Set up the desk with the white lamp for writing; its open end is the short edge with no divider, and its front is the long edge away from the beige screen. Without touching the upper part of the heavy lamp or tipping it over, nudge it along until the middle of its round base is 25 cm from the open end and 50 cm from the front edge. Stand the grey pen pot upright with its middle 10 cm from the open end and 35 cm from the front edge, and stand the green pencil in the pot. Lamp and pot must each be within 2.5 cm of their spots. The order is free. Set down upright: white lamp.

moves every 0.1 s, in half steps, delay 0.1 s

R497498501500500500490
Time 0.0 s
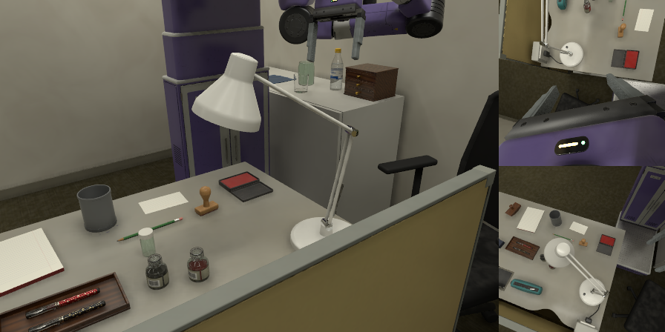C524 R549541504487592464419511558110e627519557

R499502497501496503500e504496508
R500510494504488506500e511482523
R502520490508480512500e507486522
R502526488511472517500
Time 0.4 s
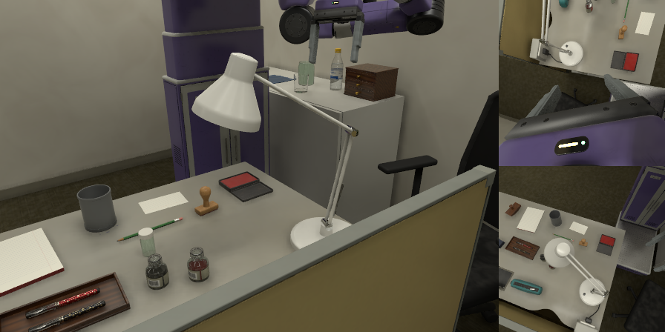C524 R549543503486593465415507553100e628517559

R503530486513468517500
R504530484513468517500
R502532484513470517500
R504532484512470519500
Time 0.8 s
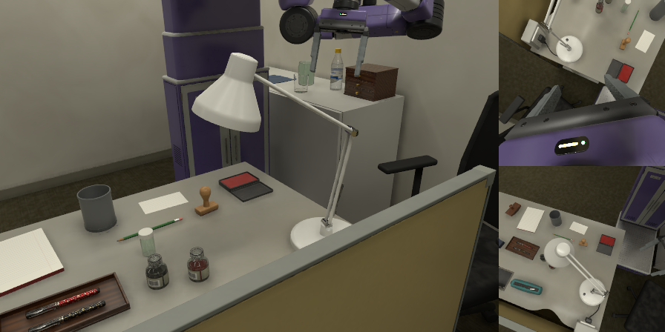C524 R550550500481594470405491531100e628521560

R504530484511468517500
R502530484511468517500e502524507
R499530485513468517500
R504530484513468517500
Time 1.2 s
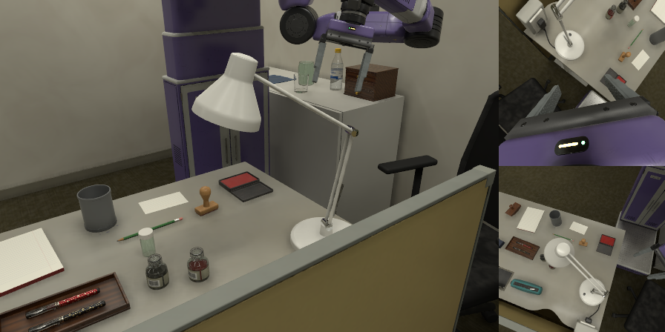C524 R551557496475593474403476507100e629528562

R504528484511470517500
R502530484511470517500
R502530484513468517500
R502530484512468519500
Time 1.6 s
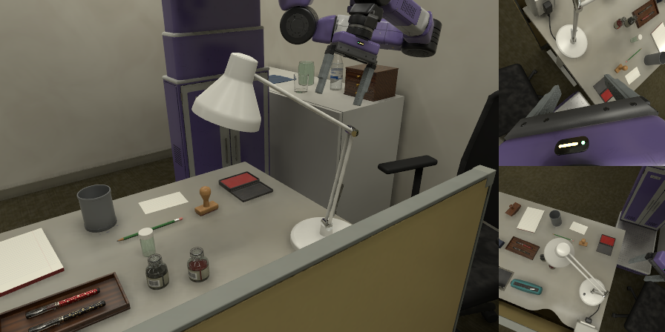C524 R552565492468592476409463481100e629536563

R502530484513468517500
R502528482513468517500e493544506
R502528482511470517500e493548508
R502530482511468517500e492544510
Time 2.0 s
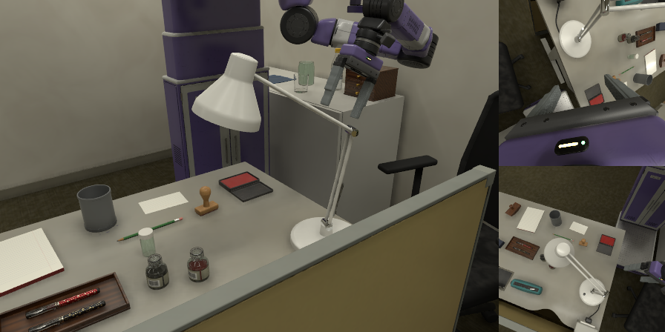C524 R553571488461589476423454456100e628545565

R502530484513468517500e495534513
R502530482513468517500
R502530482513470517500
R502528482513470517500
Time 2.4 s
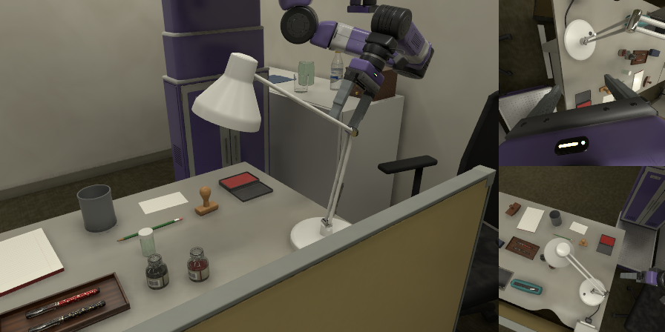C524 R554579484455586474443450435100e627553567

R502528482511468517500
R504528482511468517500
R504530482513468517500
R502530482513468517500
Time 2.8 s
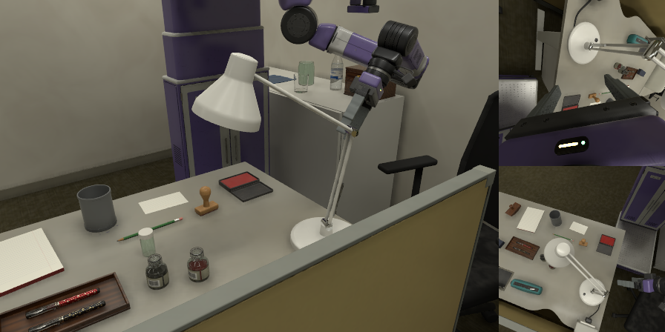C524 R555585480450582470467451419100e625561570

R502528482513470517500
R505528481511468517500
R505530481511468517500e488532515
R503530480513468517500e488530515
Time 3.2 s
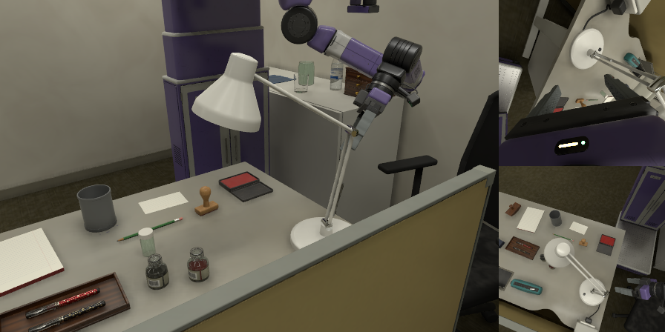C524 R556593476447577465495456410100e621569573

R502528482513468517500e485530512
R502528482513468517500e483532513
R502530482513470517500e481534512
R502530482511470517500e481534512
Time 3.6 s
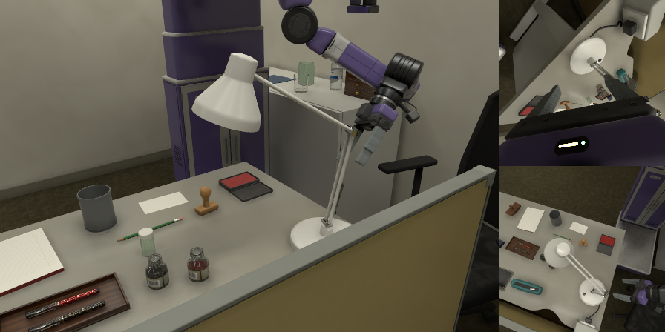C524 R557599472445574460522467408100e618576575

R501530481511468517500e480534514
R500530483513468517500
R497530484513468517500
R495530483513468517500
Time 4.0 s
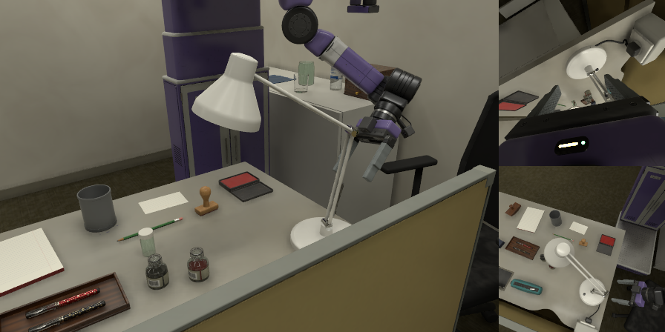C524 R557607468446570454547480414100e614584578

R495530485513470517500
R494530487511470517500
R493526489510472514500
R493518491507480511500
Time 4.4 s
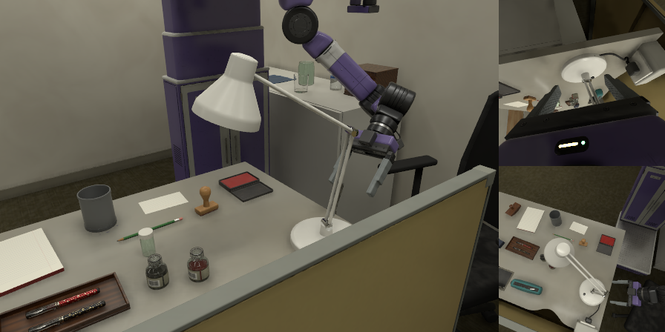C524 R556614464448567447568495427100e607591580

R495510496504488506500
hold
hold
hold
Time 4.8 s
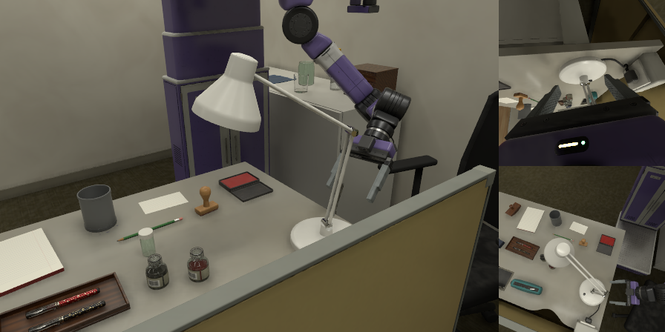C524 R556616463450567445574500432100e604595581

hold
hold
R498496499
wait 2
R497502501
R492522497
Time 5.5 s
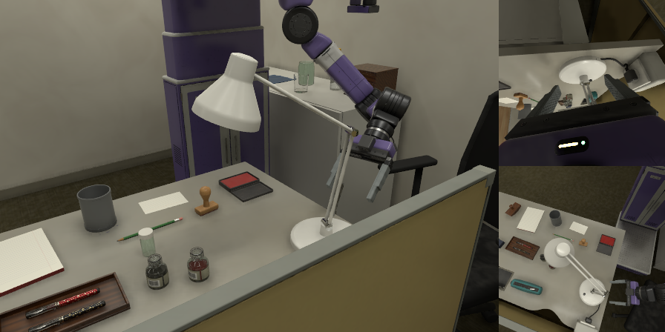C524 R555616463450567445573500432100e604595581

R488546491500498500500
R487564489500496500500e475524506
R485570488500496500500e473524505
R484556486500496500500e475518499
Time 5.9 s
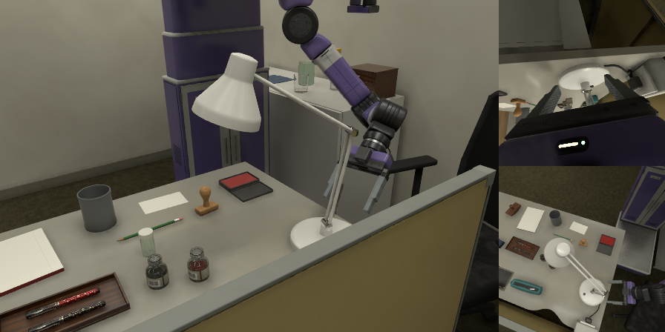C524 R553625462450567445574500433100e600598581

R482538485
R476518483500502500500
R469506480500506500500
R455502477500512500500
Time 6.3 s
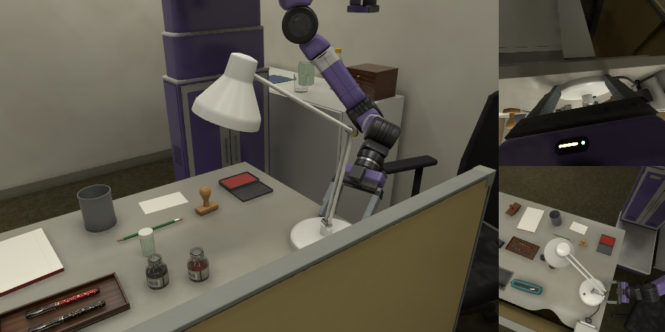C524 R550634458451567444575500434100e596601580

R443502477500518500500
R436502477501520503500
R439502473501520503500
R439502473502520501500
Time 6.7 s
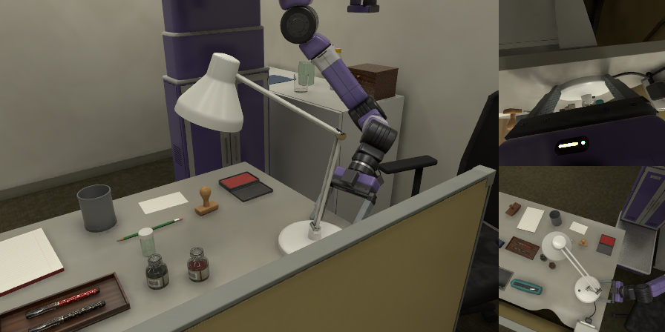C524 R543635453447567448570499428101e596599571

R439502473501518503500
R441502474501518503500
R441502476501518503500e491478443
R438502477502518501500
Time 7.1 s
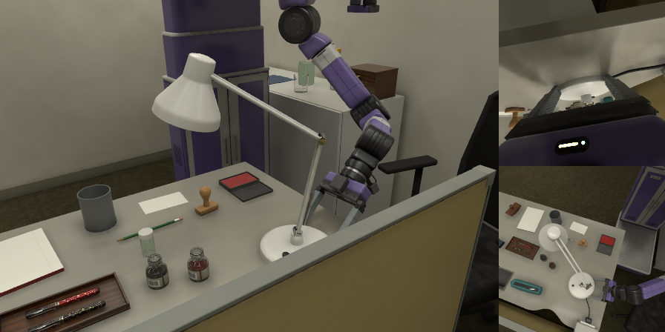C524 R533635447442567454561500421101e595595560

R437502479502518501500
R435502480499518502500
R433502484501518503500
R438504490501516503500
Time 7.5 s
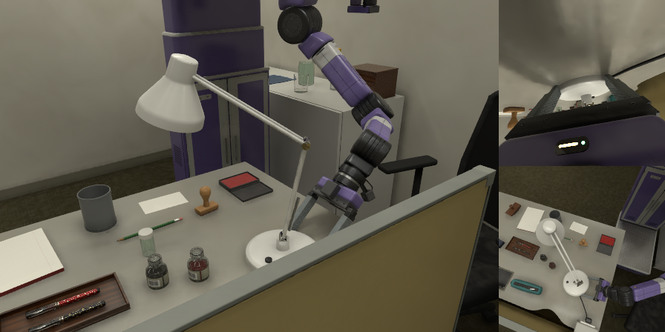C524 R526634441438568459554499416102e593590550

R440504495500516504500
R448504502
R450506507
hold
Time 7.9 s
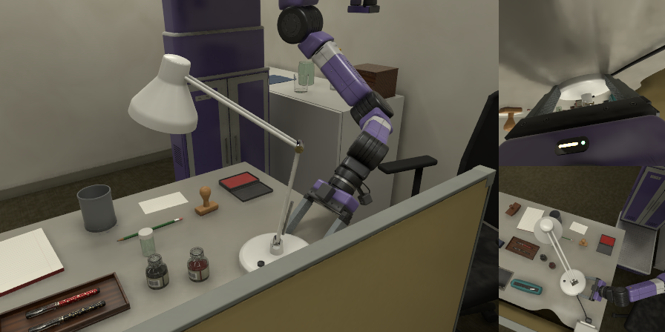C524 R522634437438568461552498415102e591588545

hold
R462506510502514505508
R469506508
R478506507
R485504507
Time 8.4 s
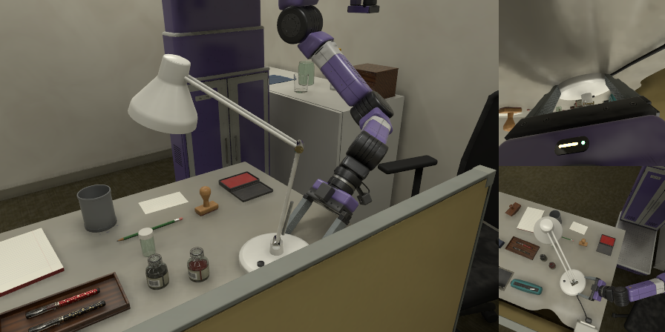C524 R522634437438568461552498414102e591588545

R493502506
R504494506
R519472513e519484501
R523444523503504503500e532480512
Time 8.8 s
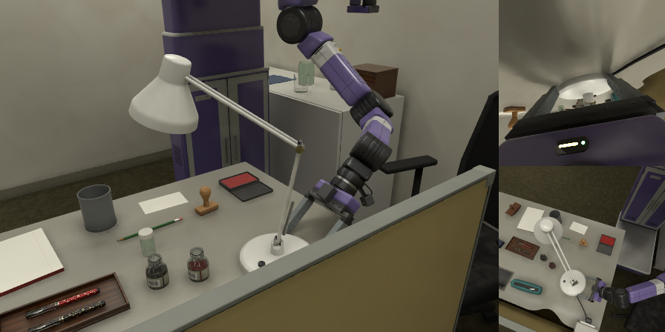C524 R523634438436567463549499413110e591588545

R507422534502498501500e534484519
R475416544e527492519
R446434553500496500500e513502517
R425456558502494501500e500512517
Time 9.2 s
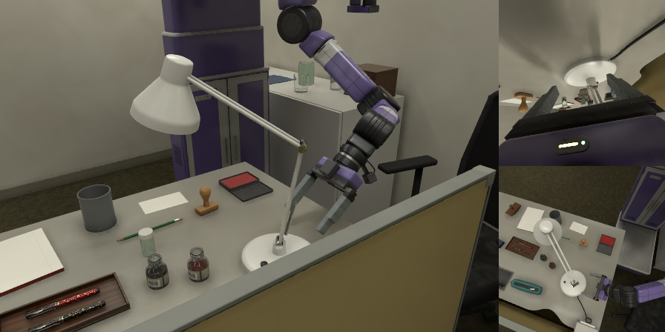C524 R524619445436567464549500413110e597585548

R415476558502494501500
R410488559500496500500
R406494557500496500500
R406494553500496500500
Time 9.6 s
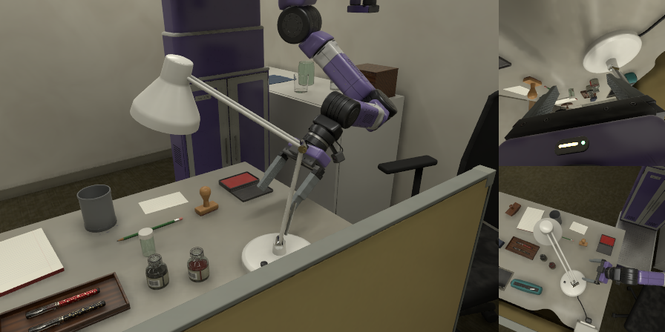C524 R506613457437568461553500415110e595589552

R405494550500496500500
R404494548500496500500e456520482
R402494545500496500500
R402494541500496500500
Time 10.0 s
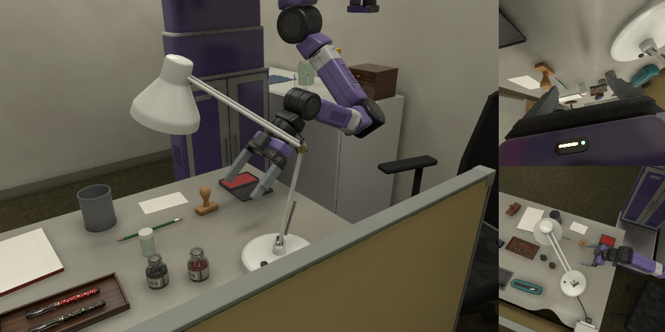C524 R485612468439568459556500417110e586595550

R401494538501494498500
R399494537
R398494535500496500500
R399494531500494500500
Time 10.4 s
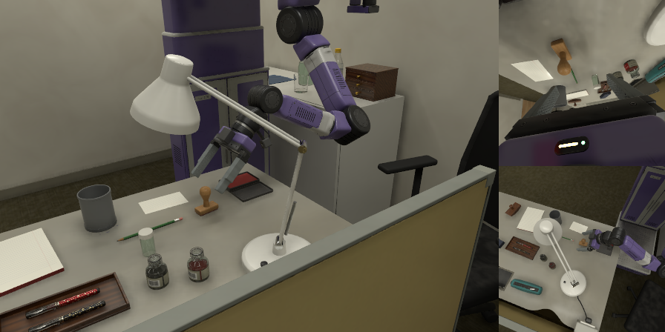C524 R463611476441569457559500419110e572598543

R398492528500494500500e422494463
R397492526500496500500e420488462
R397494524500496500500e417484465
R396494521500494500500e414482468
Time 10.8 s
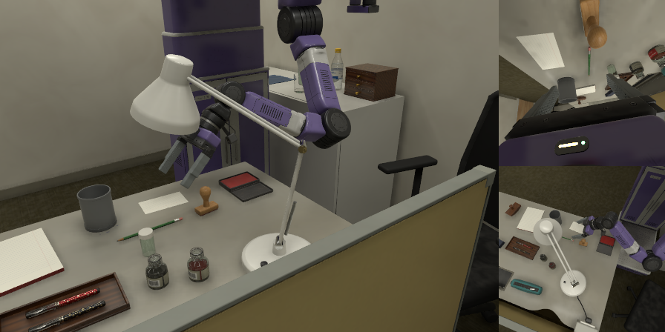C524 R440610482443569455562500422110e554597535

R399496514499494502500e412478472
R403502509499496502500
R425510496500496500500
R452516485
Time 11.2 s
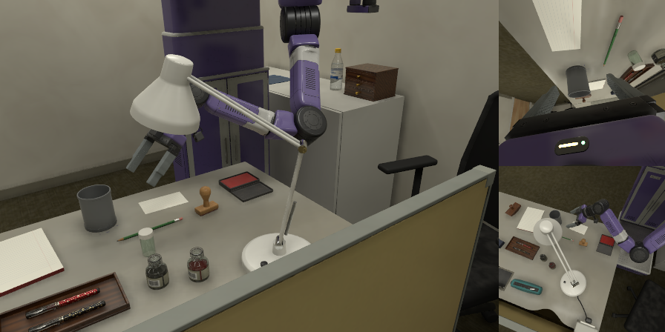C524 R418611485445569453565500424110e535592528

R480510486
hold
hold
hold
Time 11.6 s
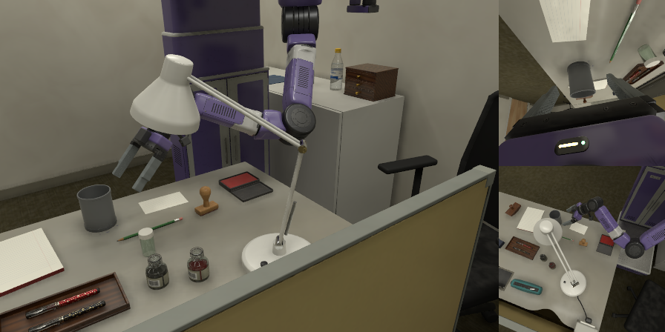C524 R411613483446569453566500425110e529591527

hold
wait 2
R504498501
hold
hold
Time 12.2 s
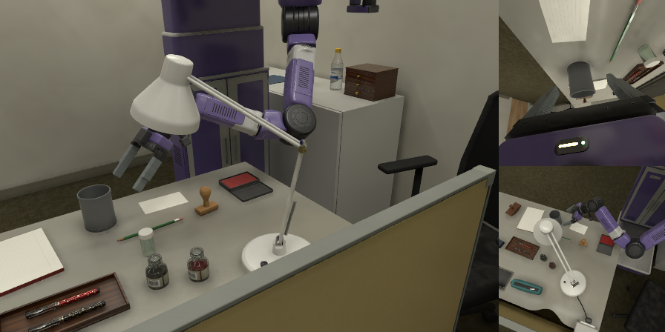C524 R412613483446569453566500425110e529591527

hold
R486510493
R470524483
R456536475498502499500
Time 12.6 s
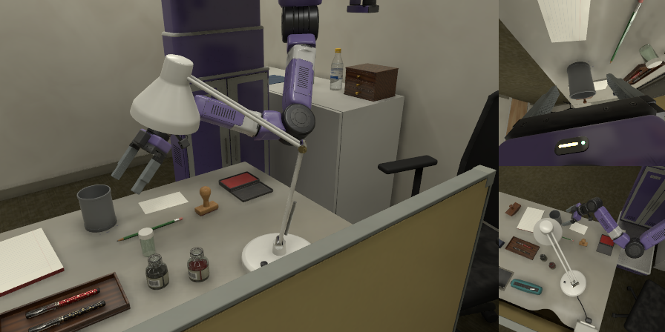C524 R410615482446569453566500425110e528591527

R449540471
R453536470
R459526472e465480491
R462520475
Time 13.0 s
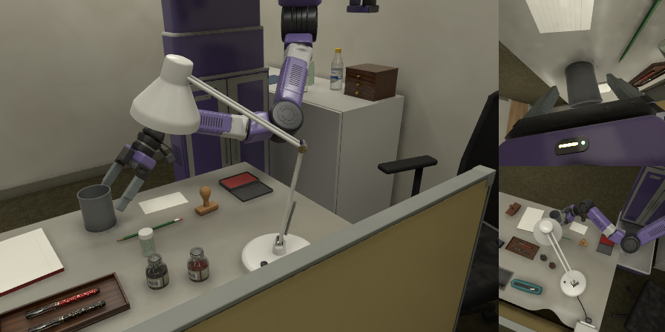C524 R399624475446569453565500424110e520588527

R465516474
R468512476
R474508478
R485504488
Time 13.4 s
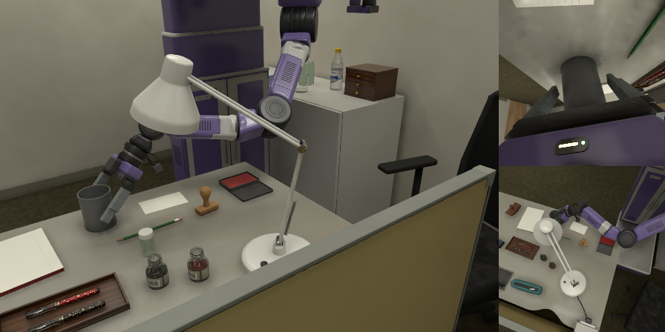C524 R392628469445569453565500424110e512583525

hold
hold
hold
R501496503500500500460
R501496503500500500460
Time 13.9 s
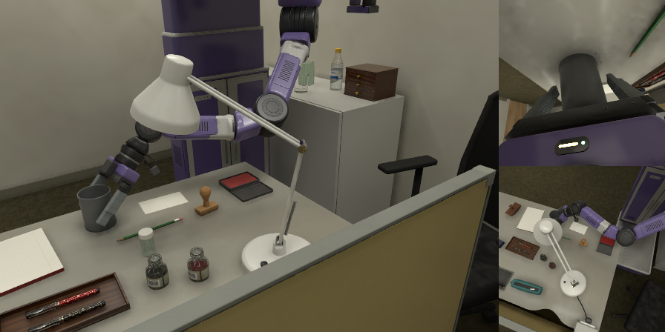C524 R391628468445569453565500424110e509582525

R500496500500500500460
R500496500500500500460
R502496501500500500490
R501496503500500500490
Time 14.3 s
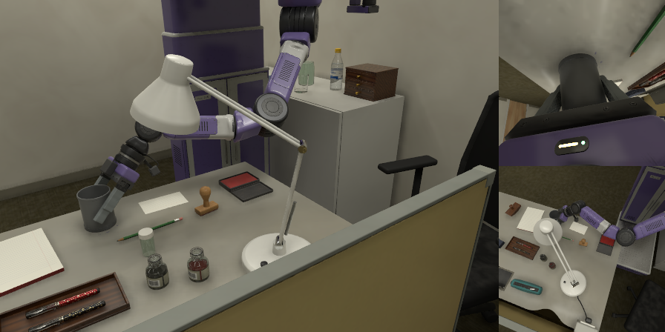C524 R391628468446569453565500424079e509582525

R501496503499500502490
hold
hold
R500498500
hold
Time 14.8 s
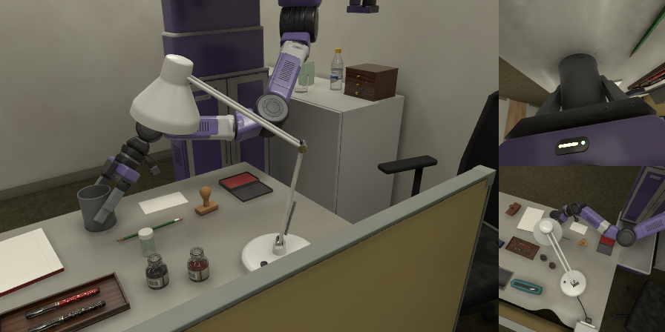C524 R391628468445569453565500424079e510583525

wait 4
R499498502
hold
hold
R501472503500502500500
R509442503
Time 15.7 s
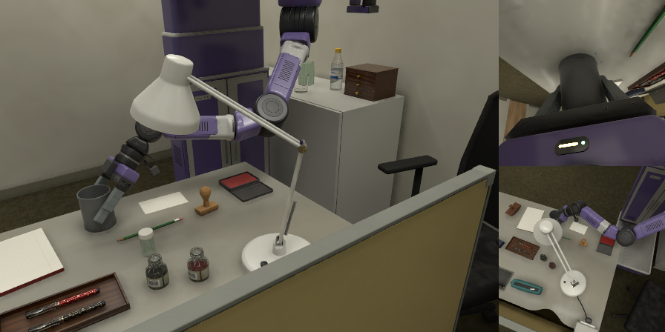C524 R391628468445569453565500424079e509582525

R529418502500504500500e533482474
R552412504500506500500e555486471
R574420506500506500500e570498477
R588436509500506500500e580508487
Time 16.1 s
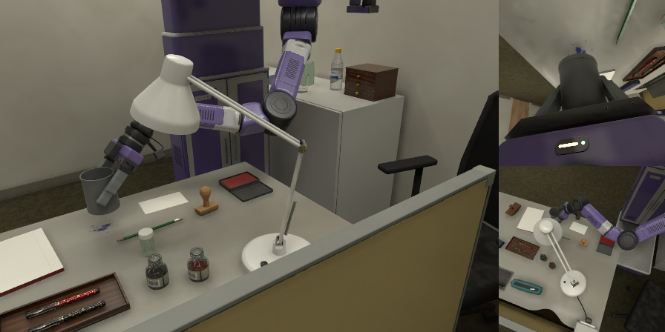C524 R397613469444569454563500422079e517580521

R597454510502506501500e589516496
R605468511502506501500e592522504
R609480510500508500500e595524514
R609484510500508500500e593522519
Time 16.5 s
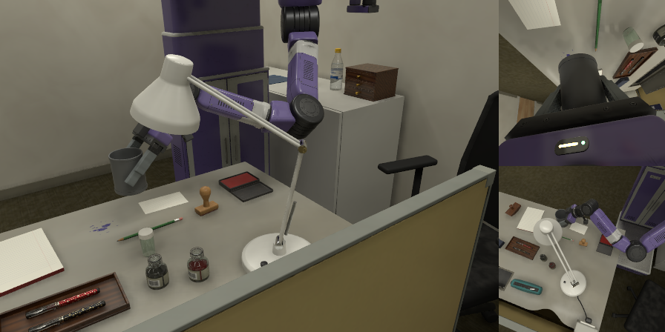C524 R417603471442569457560500420079e535583520

R609488510501506498500
R609492510501506498500
R609494510500506500500
R609498510500506500500
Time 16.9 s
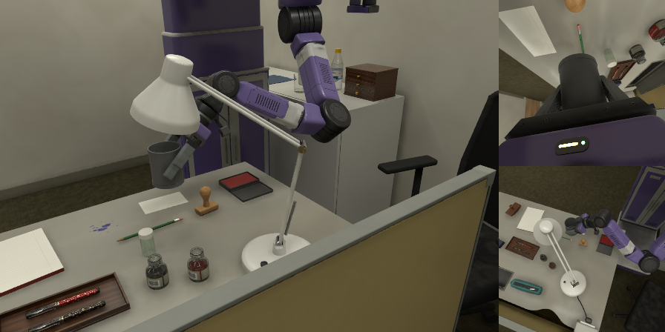C524 R441601473440569460556500417079e555589526

R609500510501506498500e585514546
R609504510503506499500e584510550
R609506510503508499500
R609510510500508500500
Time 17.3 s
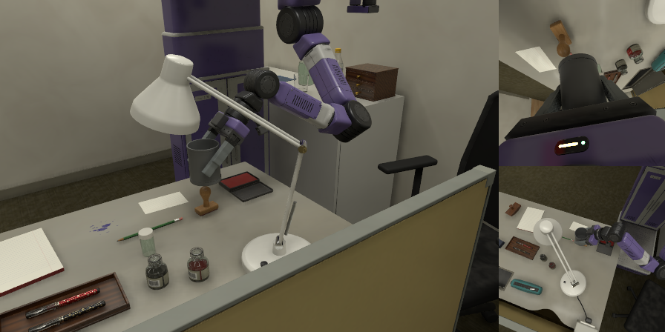C524 R465601475438569462552500415079e574593537

R609514510500506500500
R607520512501506498500
R603530510503506499500
R597546508502508501500e545508574
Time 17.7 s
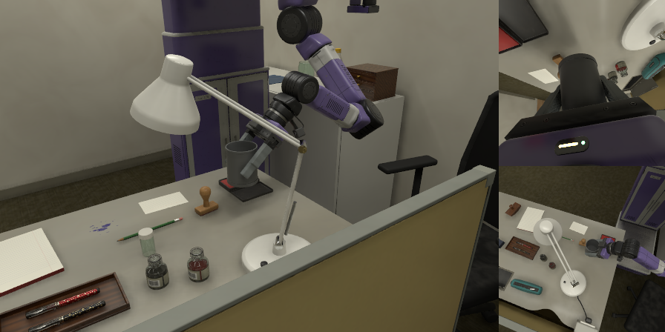C524 R488604478436569465547499412079e588596553

R585562508500508500500e533512572
R570572507501506498500e517516564
R547568506501504498500e506514547
R528556504501504498500e499510532
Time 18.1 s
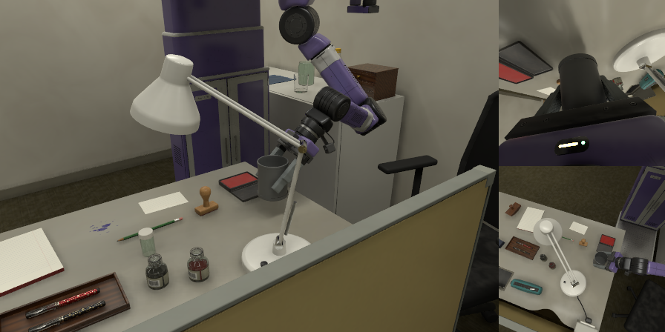C524 R507618480434569469543500410079e594599569

R512542502e496508518
R504530501500502500500
R500514500
hold
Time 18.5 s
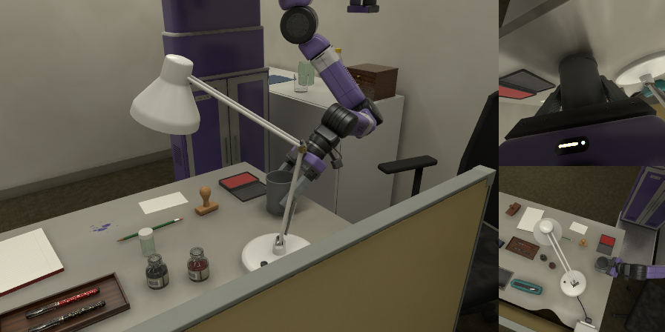C524 R511628480434569471541500409079e594601574

hold
R497498501500500500531
hold
hold
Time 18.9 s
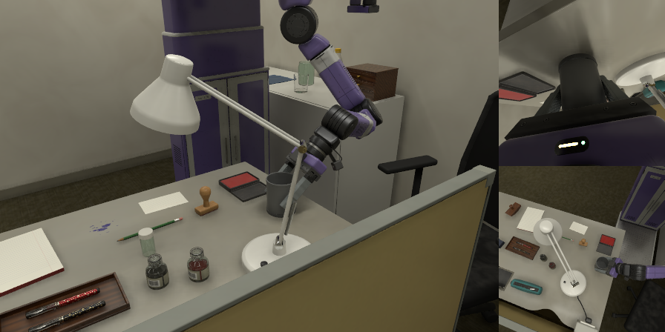C524 R511628480434569471541500409085e594601574

R500498500
hold
hold
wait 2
R511476506
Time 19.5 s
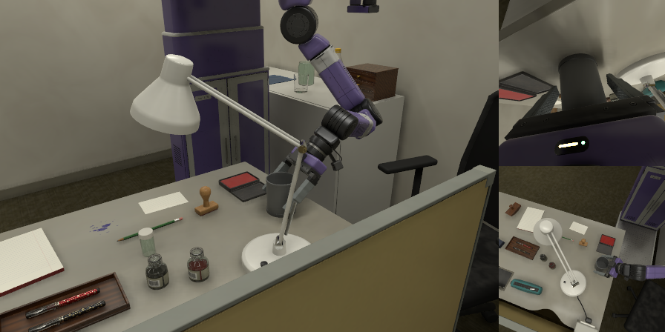C524 R511628480434569471541500409110e593601574

R524452511
R533428514
R528414517501498498460
R500414511503496497460
